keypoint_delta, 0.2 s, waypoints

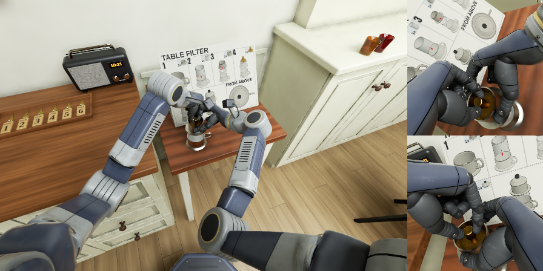R -27 510 467, -82 57 -4, -5 0 100, 52, tips 15 13 124, 24 79 125, 6 80 125, -10 43 56, -22 42 51. L -29 487 468, 0 100 0, -41 0 -91, 0, tips 7 -35 124, 23 -57 126, 7 -45 69, -10 -41 63, -22 -40 56. Base. Camera 631, 0 78 62, 100 0 0

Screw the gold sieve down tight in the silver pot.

R500500500500501515501501485t503538489i498480496m499479494r500500500l500500500 L500501501501499503497499495t497498500i502502500m500500499r500500500l500500500 B500500500
